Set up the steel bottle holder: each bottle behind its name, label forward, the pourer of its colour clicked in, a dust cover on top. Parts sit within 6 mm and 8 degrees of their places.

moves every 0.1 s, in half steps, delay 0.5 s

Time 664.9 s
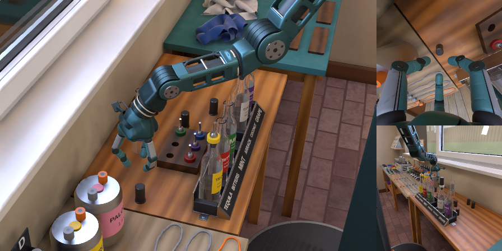C537 R473765549500600500599500517042t500470653i526515652m475515653e551691573

R502524500e505540503
hold
hold
hold
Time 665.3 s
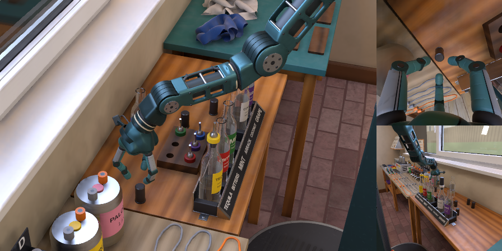C537 R473776549500600500599500517042t500470653i526515652m475515653e550699573

hold
hold
R498520501t500505500i496498500m505497500
R498540501
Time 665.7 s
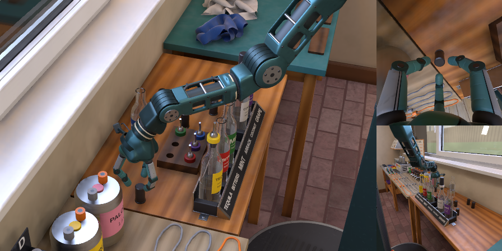C537 R473778549500600500599500517042t500470653i526515652m475515653e551704573

R500546502t500506500i496498500m505497500
R500542502t500505500i496498500m505497500
R500526500t500505500i496498500m505497500
Rt500505500i496498500m505497500
